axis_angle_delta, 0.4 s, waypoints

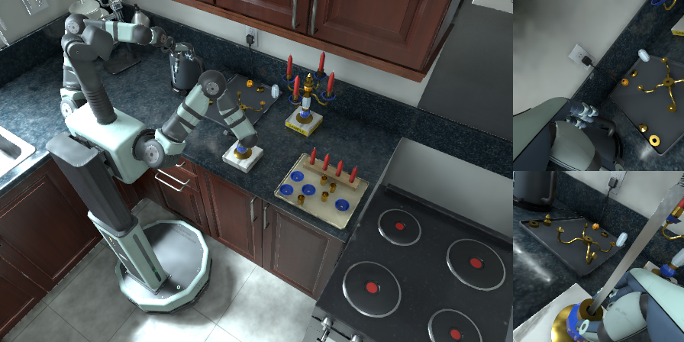R 403 -313 102, -7 40 -91, 99 17 0, 16, tips 13 19 104, 13 58 105, 6 37 56, -9 35 50. L 487 29 309, 0 0 -100, -100 0 0, 81, tips 13 10 103, 18 -89 104, 3 -89 105, -11 -90 102. Base. Camera -424 -937 1212, 52 35 -78, 54 -84 -1

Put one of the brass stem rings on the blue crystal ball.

right position: 0.0 0.0 0.0; rotation: -0.97 -0.01 0.26 0.1; gripper: 1.9; thumb: 0.0 -0.2 0.0; index: 0.0 0.2 0.0; middle: 0.0 0.0 0.0; ring: 0.0 0.1 -0.1
left position: 0.0 0.0 0.0; rotation: 0.97 -0.22 0.05 0.1
base: 0.0 0.0 0.0
